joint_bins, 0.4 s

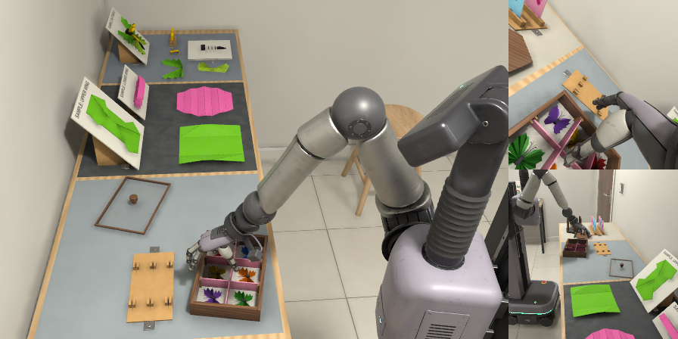R joints 156 -3 -1 129 -18 10 19, 465 -139 88, 0 0 -100, 100 3 0, 81, tips 12 -11 103, 20 89 104, 5 90 105, -8 34 55. Torso joints 673. Base. Camera 322 626 982, 6 -78 -62, -99 -10 3

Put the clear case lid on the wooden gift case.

128 128 128 128 128 128 128 255 128 128 128 128 128 128 128 128 128 128 128 128 128 124 49 149
